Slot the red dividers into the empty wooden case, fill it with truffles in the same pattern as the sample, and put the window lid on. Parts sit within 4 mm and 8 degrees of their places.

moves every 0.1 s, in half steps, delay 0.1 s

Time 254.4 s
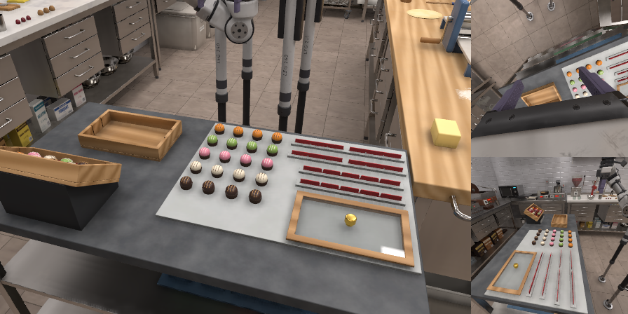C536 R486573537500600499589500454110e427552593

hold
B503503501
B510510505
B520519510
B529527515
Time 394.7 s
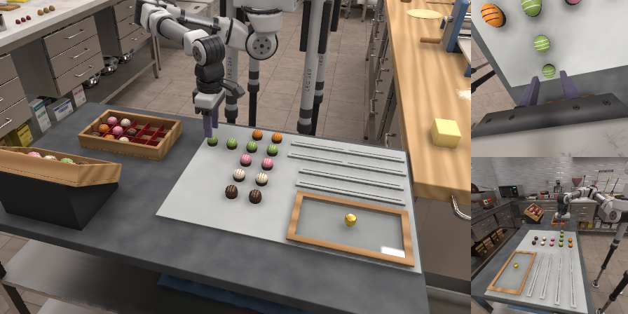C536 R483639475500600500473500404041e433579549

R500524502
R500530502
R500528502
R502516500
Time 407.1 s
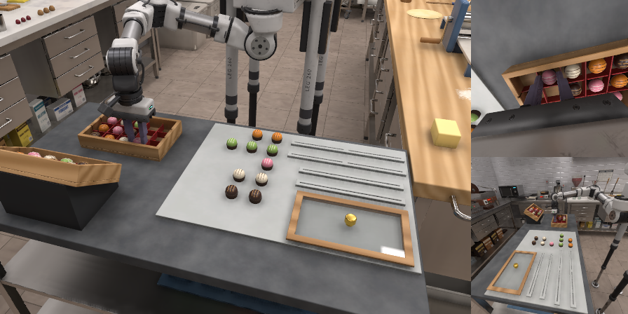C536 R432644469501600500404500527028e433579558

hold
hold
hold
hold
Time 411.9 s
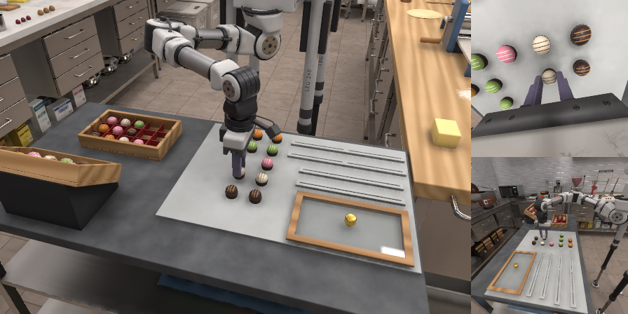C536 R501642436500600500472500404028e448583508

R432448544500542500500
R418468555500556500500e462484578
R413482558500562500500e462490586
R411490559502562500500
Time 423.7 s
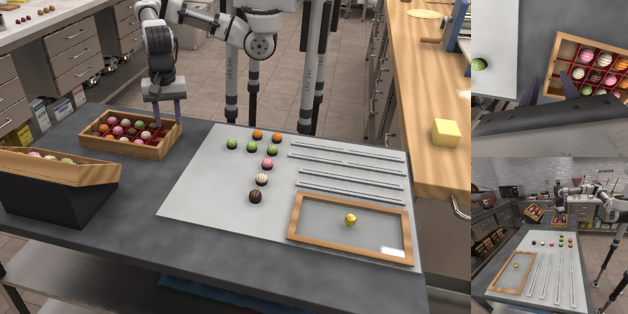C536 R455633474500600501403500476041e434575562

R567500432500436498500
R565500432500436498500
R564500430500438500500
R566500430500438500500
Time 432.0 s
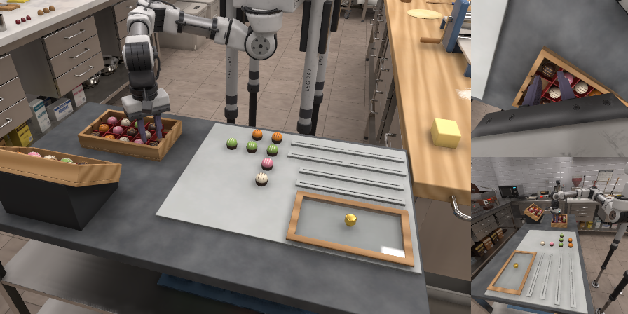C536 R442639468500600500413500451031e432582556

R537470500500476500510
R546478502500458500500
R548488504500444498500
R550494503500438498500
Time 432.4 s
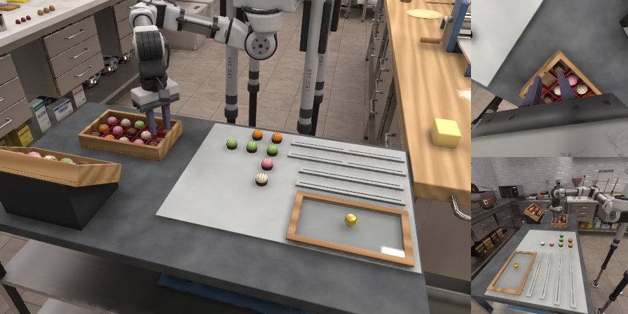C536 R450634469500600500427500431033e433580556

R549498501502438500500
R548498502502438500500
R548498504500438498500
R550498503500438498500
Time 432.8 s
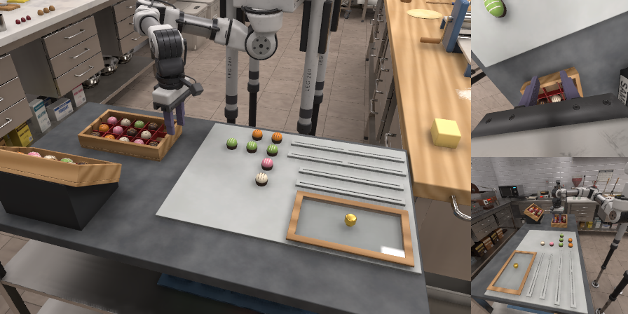C536 R460633469500600500467500406041e432582553

R550500503502438500500
R548502502502438500500
R548500502500438498500
R550500503500438498500
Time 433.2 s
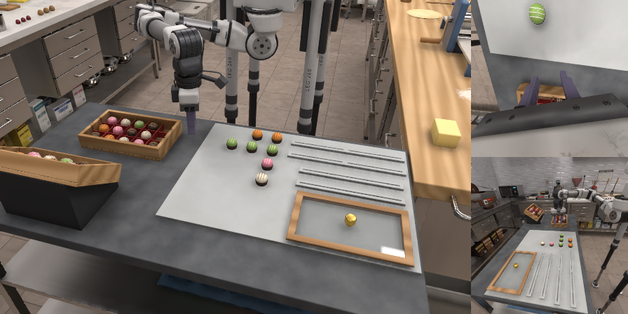C536 R471633470500600500514500401041e432584549

R550502503502438500500
R549504501502438500500
R548504502500438498500
R548506504500438498500
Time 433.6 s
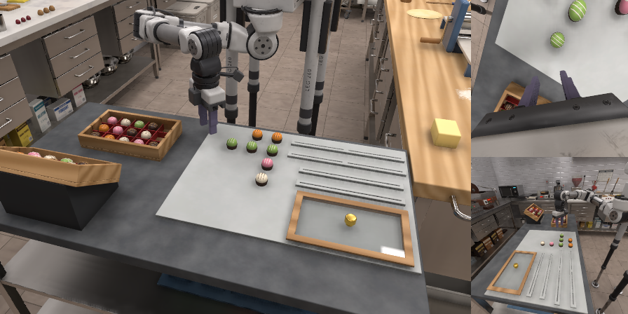C536 R482633470500600500558500419041e432587544

R548508504502438500500
R548512502502438500500
R546516502500440498500
R533522503500454498500
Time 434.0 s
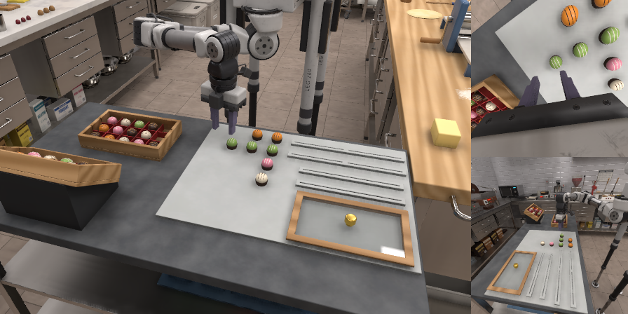C536 R493635471500600500589500454041e433590537

R521524502500470500500
R510514500500484500500
hold
R500500500
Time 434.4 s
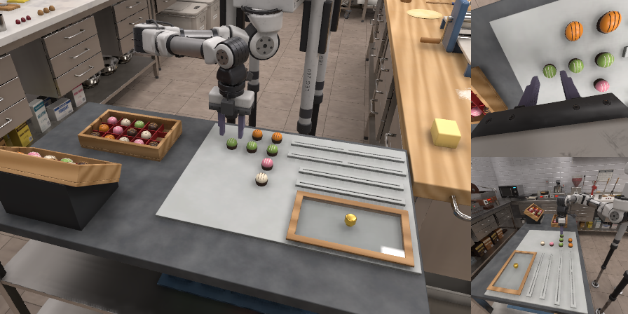C536 R497639471500600500596500473041e434593533

hold
hold
R500512500500500500495
R500524500
R500530500
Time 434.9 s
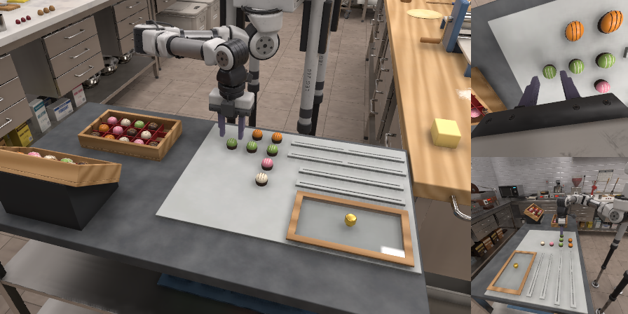C536 R497641471500600500596500473041e434594533

R500526500
R500516500
hold
hold
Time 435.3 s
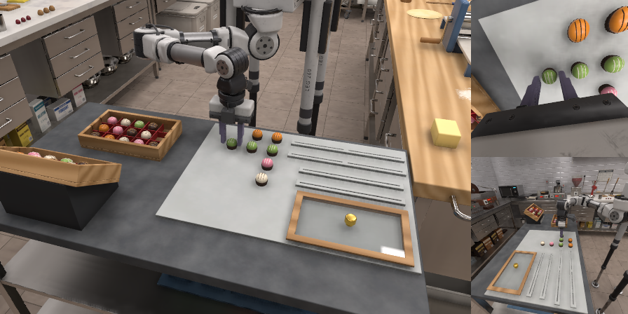C536 R497645471500600500596500473036e434596533

R500500500500500500489
hold
hold
hold
R500486500500500500496
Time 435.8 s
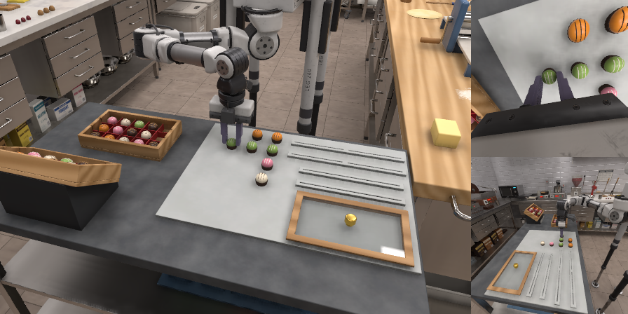C536 R497645471500600500596500473028e434596533

R498468500500502500500
R484450503500510500500
R468442505500520500500e499448531
R452452505500536500500e498436548
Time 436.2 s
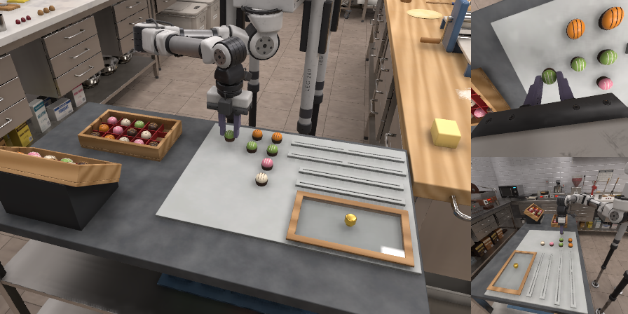C536 R494637472500600500595500468028e434593535

R442466505500552500500e497454552
R436480508500560500500e495476552
R432488509500562502500
R432494509500562502500
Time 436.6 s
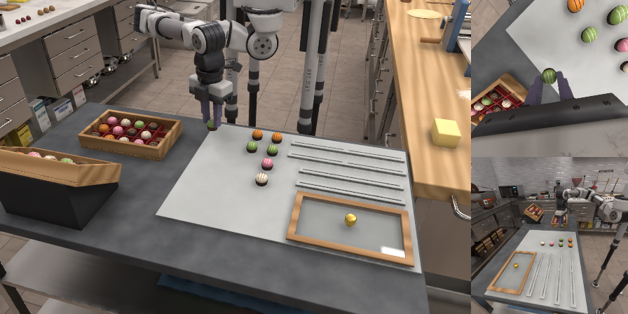C536 R481631473500600500575500434028e433583545

R432496507500562500500
R432498507500562500500
R432500509500560502500
R432502509498560502500
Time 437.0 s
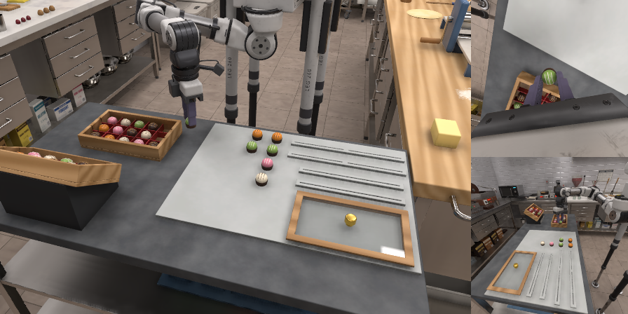C536 R467630475501600500537500407028e432581555

R432504509498562502500
R432508507500562502500
R436512506500558500500
R452518507500544500500
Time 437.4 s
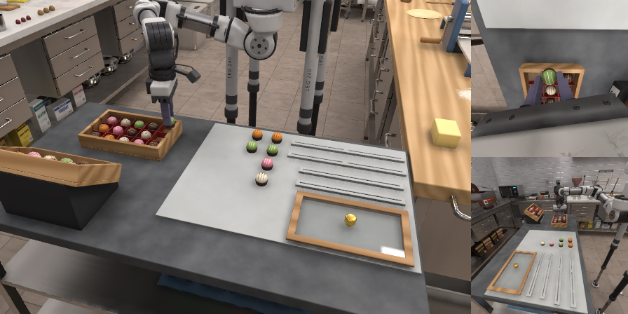C536 R452632476500600500491500400028e433579562

R468520505500528502500
R486512501
hold
R500500500500500500500
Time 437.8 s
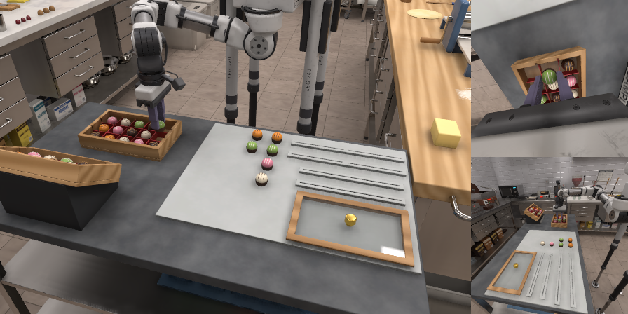C536 R446635477500600500473500404028e433580565

hold
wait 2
R500510500
R500520500
R500534500
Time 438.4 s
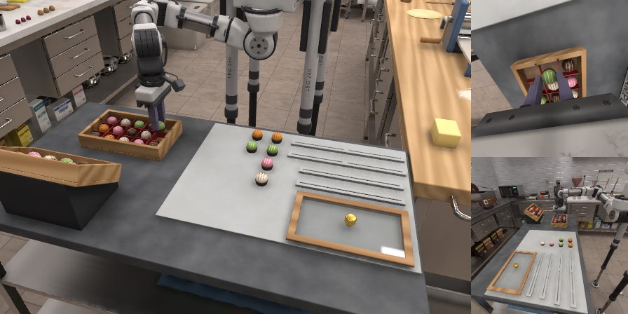C536 R446636477500600500473500404028e433580565

R500540500
R500532500498502500500
R500520500
R500508500500500500500
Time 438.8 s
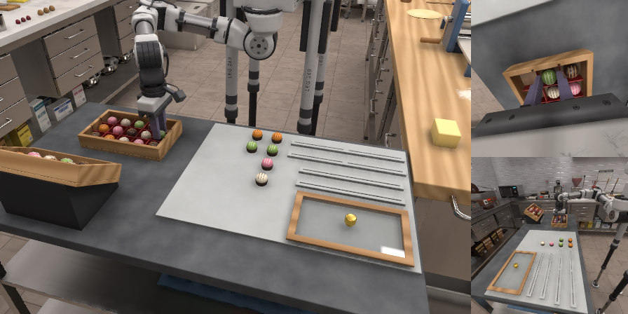C536 R446643477500600500472500404028e432584565

R498502500500500500510
R498500500500500500504
R500500500
hold
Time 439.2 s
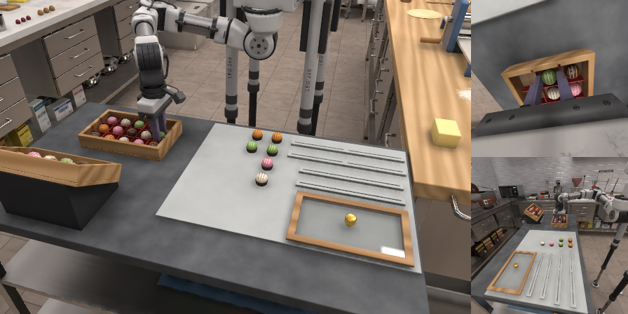C536 R446644477500600500472500404028e432584565

hold
hold
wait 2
R500484500
R506468501500502500500
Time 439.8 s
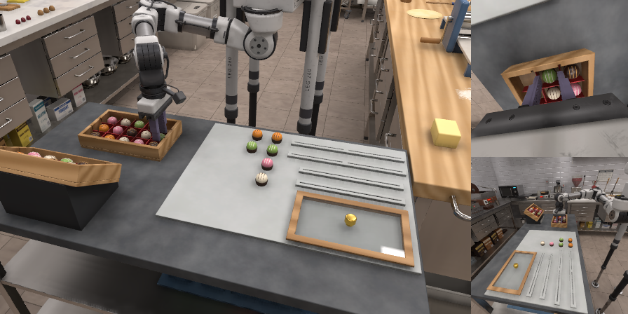C536 R446643477500600500472500404032e432584565

R538456504500510500500
R575454508500520500509
R608466509500532500500
R627482511500542500500
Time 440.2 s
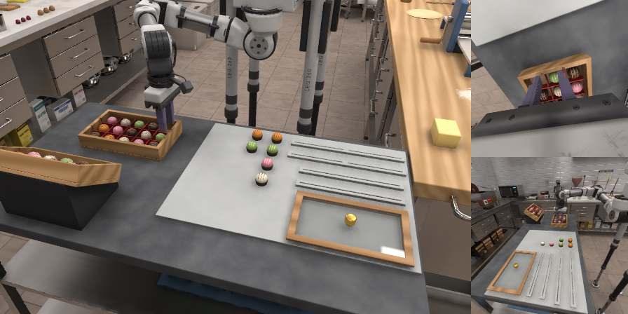C536 R454635478500600500465500406032e433579564

R634494513500544500500e505480460
R636498515500544500500e504490446
R636502515500546500500e507490431
R636506513500546500500e510496414
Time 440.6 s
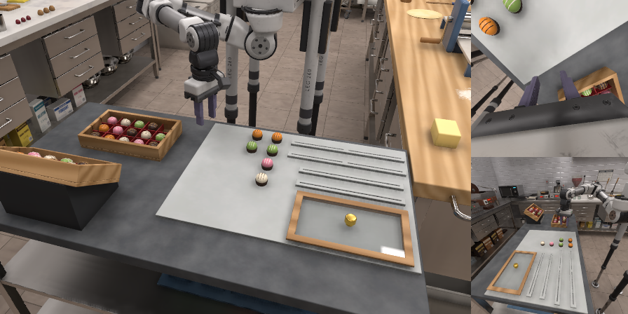C536 R483633481499600500437499422041e435573556

R625514511500542498500e512510405
R609522511500536498500e515514409
R573526506500526498500e514508435
R540526503500514498500e512504462
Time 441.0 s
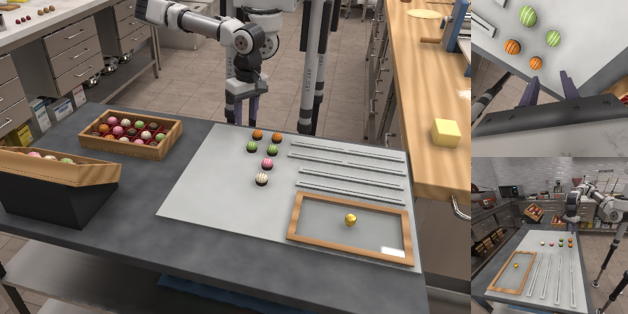C536 R509636484499600500416500446041e438573536

R515516501e503504487
Re502500498
R500500500500500500500
hold
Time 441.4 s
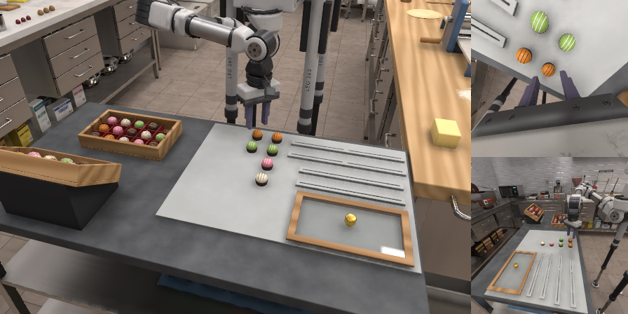C536 R515639484500600500413500451041e439573532

hold
hold
R500512500500500500495
R500524502
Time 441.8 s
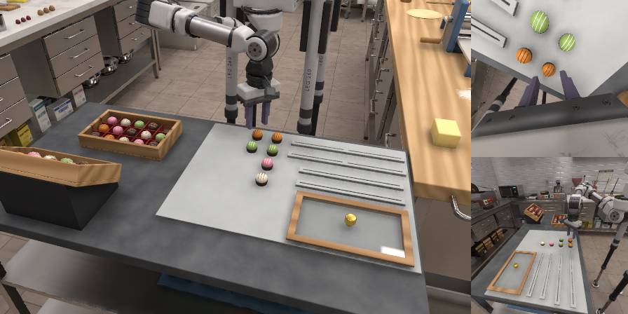C536 R515640484500600500413500451041e439573531

R500528502
R500526502
R500516502
hold
